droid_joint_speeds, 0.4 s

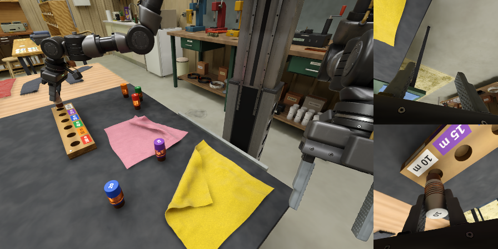R joints 17 13 40 72 3 -68 -4, 492 -633 884, 31 -28 -91, 66 75 0, 29. L joints -11 0 5 120 2 -80 0, 432 298 946, 49 6 -87, -11 99 0, 66. Torso joints 945. Base. Camera 650 229 1189, -63 -53 -57, -63 78 -2

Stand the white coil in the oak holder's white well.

[0.01, 0.00, -0.04, -0.04, 0.02, 0.03, 0.01, 0.77, 0.00, 0.00, 0.00, 0.00, 0.00, 0.00, 0.00, 0.40, 0.000, 0.000, 0.000, 0.000]
